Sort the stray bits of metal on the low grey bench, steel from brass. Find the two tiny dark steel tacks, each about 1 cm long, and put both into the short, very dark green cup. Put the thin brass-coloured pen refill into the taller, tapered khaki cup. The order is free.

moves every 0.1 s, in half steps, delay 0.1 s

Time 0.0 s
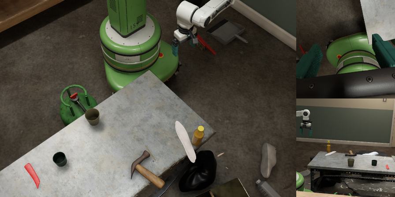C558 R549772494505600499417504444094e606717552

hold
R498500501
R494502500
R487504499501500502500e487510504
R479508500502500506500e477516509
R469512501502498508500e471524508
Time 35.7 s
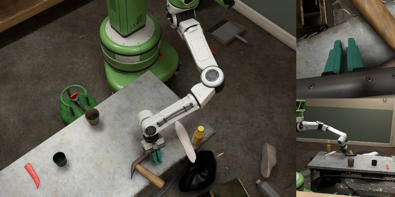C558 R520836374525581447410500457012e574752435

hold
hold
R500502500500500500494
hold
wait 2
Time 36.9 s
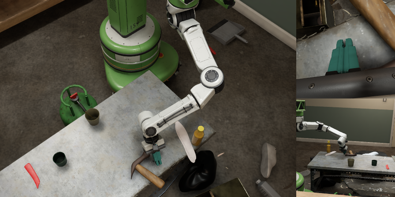C558 R520837373525581447410500457004e574753435

R475434501500508500500e499454496
R452428501498518501500
R424444503496528501500
R404468505494534502500
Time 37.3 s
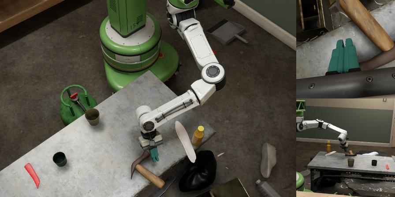C558 R513823374520580444406499466004e572744434

R389486505494536502500
R385494504494536500497e439500484
R383498505494536500500e435500485
R383498506494538502500
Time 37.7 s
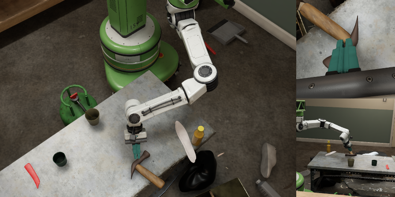C558 R492820375505578438401498489004e563744432

R385498506494538502508
R383496506494538502500
R382496509494538502500
R384498508494538502500e439508499
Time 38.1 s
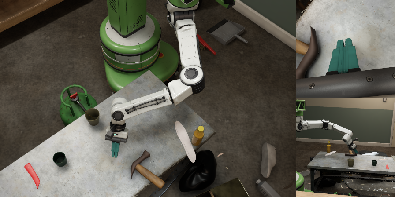C558 R467820376487576436401498517003e550746430

R383498506492538502500e438508501
R383496506492538502500e435510504
R382496509495538504500
R384496508495536504500
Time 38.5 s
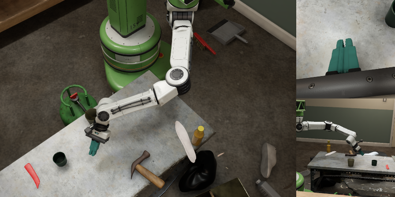C558 R441820378469572439410498544004e535748430

R390496507494534502500
R398498506494532502500
R420498504496520501500
R447500503498508501500
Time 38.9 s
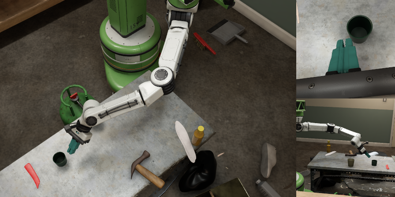C558 R417819379453570446424500566004e520753433

R473498501
R492498500501502502500
hold
hold
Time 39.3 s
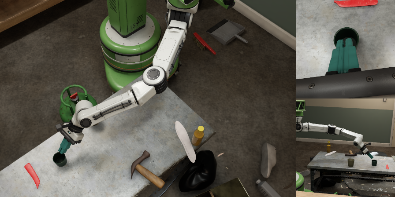C558 R409819380450569448427500569004e514755435

R493514491
R485528484
R480530483
R482524480
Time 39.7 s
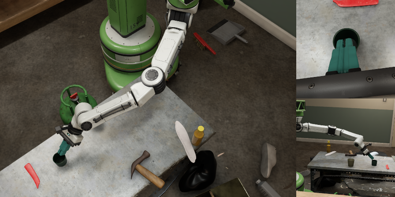C558 R408822378450570448428499569004e511758437

R485520484
R488516489500500500510
R494508493500500500506
hold
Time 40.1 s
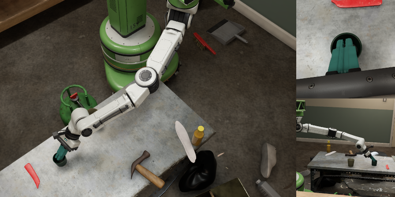C558 R405827374450570448427499569004e505763440

hold
hold
hold
hold
